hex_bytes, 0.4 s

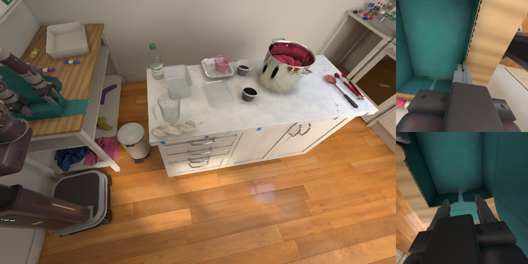R -885 824 751, 0 100 2, -21 -2 98, 61. L -1007 844 646, -1 100 -2, 20 -2 -98, 3. Base. Camera 907, 4 84 54, 100 -4 0

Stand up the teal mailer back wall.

8008008008008008005797687F062B80B80678CB9C800800800
